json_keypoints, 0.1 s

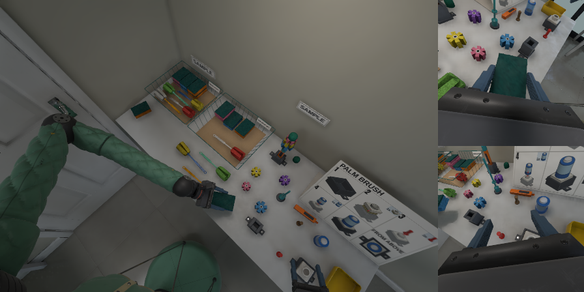R 433 -460 150, 80 23 -55, 27 -96 0, 82. L 529 -73 104, 16 -79 -59, -98 -20 0, 66. Base. Camera 399 -142 1040, 36 20 -91, 43 -90 -3
{"right": {"points": [336.9, -487.3, 216.4, 419.9, -411.3, 150.7, 447.0, -509.2, 150.2]}, "left": {"points": [509.2, 21.9, 174.3, 486.9, -81.7, 103.7, 570.7, -64.2, 103.5]}, "base": [0.0, 0.0, 0.000]}

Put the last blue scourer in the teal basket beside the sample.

{"right": {"points": [354.5, -446.9, 209.7, 442.6, -382.1, 151.4, 463.6, -440.8, 151.3]}, "left": {"points": [542.7, 30.6, 197.6, 537.2, -73.4, 127.0, 609.0, -49.6, 126.9]}, "base": [0.0, 0.0, -0.001]}
